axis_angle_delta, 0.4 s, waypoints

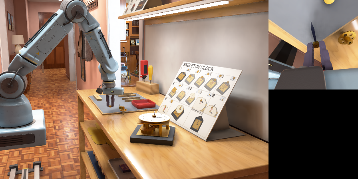R 504 93 49, 0 0 -100, 85 -52 0, 13. Base. Camera 168 -1255 387, 33 93 -19, 94 -33 0

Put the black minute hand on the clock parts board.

position: -0.1 0.2 -2.5; rotation: 0.41 -0.22 0.89 0.2; gripper: 0.0
base: 0.0 0.0 0.0
